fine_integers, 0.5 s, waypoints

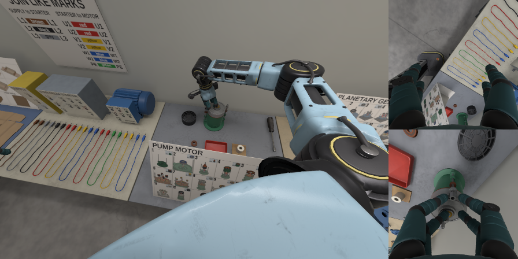R 521 -317 166, -2 -25 -97, 100 -9 0, 17, tips 19 -16 131, 19 17 131, -19 17 131, -19 -17 131. L 399 383 354, 0 0 -100, 100 0 0, 112, tips 19 66 131, 19 -66 131, -19 -66 131, -19 66 131. Base. Head -26 57. Camera 117 -30 685, 48 -24 -84, -43 -90 0
52120,-31681,16552,21879,19940,-2706,1710,1866,-1645,13104,1857,1685,13076,-1857,1676,13112,-1857,-1660,13142,39888,38322,35362,-22187,-22201,25,11170,1856,6610,13104,1857,-6610,13103,-1857,-6610,13103,-1857,6614,13101,0,0,0,-4496,9997

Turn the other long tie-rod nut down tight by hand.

52010,-31658,16487,21910,19919,-2708,603,1866,-1338,13129,1857,944,13075,-1857,746,13113,-1857,-543,13131,39845,38264,35402,-22191,-22206,25,11170,1856,6610,13104,1857,-6610,13103,-1857,-6610,13103,-1857,6614,13101,61,-11,6,-4473,9997
